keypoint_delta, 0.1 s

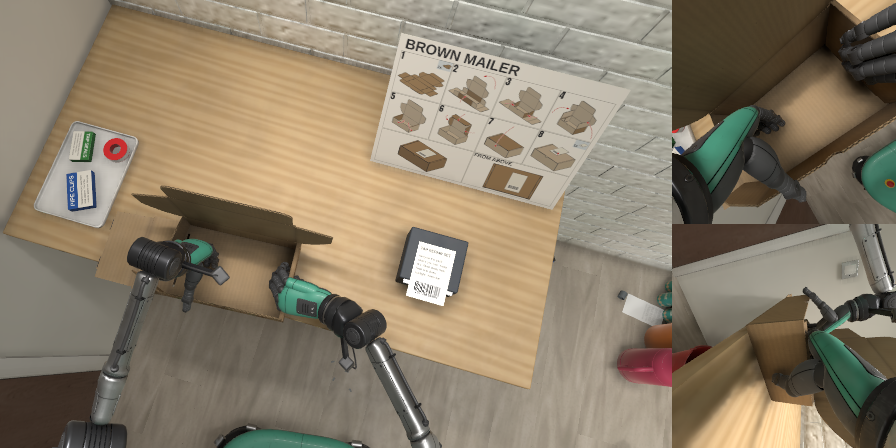R -94 987 139, -22 73 64, -97 -21 -10, 6, tips 18 35 125, 20 57 123, 5 55 123, -13 56 120, -27 59 109. L -272 967 133, -12 88 -47, -24 -48 -84, 96, tips 13 17 121, 21 -98 126, 4 -97 125, -12 -99 121, -28 -98 106. Base. Camera 1874, 0 97 25, 100 0 0

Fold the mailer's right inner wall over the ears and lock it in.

R507512497480493502492494501t500531487i500492497m500499500r500500500l501500499 L503521502502505511495493489t503482504i500500500m500498500r500500501l500500500 B500500500
